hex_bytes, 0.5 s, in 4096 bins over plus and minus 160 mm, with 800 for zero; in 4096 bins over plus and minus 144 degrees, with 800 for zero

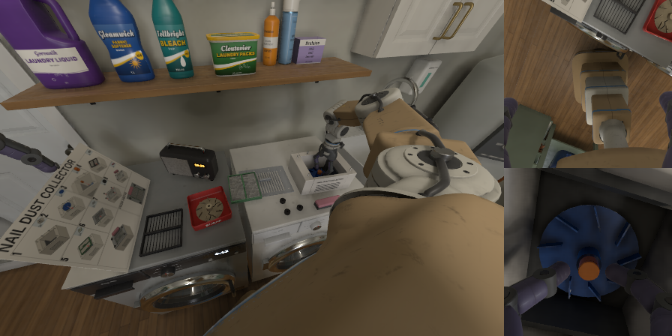R 334 579 580, 0 100 1, 41 1 -91, 32, tips 0 -25 145, 0 24 146. L -341 159 119, 0 100 0, 71 0 71, 126, tips 0 75 146, 0 -74 147. Base. Head -45 44. Camera 645, 0 70 72, 100 0 0

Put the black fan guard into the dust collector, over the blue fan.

7D37EE4BD800800800BF2800800800800800800800800800800800800000800800800800800800800800800800800
